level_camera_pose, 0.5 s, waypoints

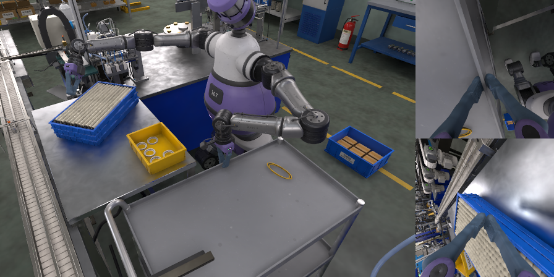R -621 651 1106, -11 70 -71, 18 72 67, 0. L 67 831 831, 5 100 -7, -52 9 85, 5. Camera 1699, 0 64 77, 100 0 0
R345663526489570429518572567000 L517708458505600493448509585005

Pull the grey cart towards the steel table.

R345663527489570429518572567000 L519708456505600493448509585000
